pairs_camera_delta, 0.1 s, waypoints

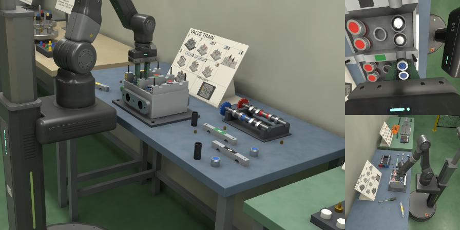R -126 -151 1915, -5 93 36, -82 16 -54, 29. Base. Camera 695, 5 -93 -36

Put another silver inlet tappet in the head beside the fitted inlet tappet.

position x=+1 y=+4 z=+1 rotation rx=-0.2 ry=-0.5 rz=-0.3 grip=-29 | base forward=+0 left=+0 turn_left=+0.0
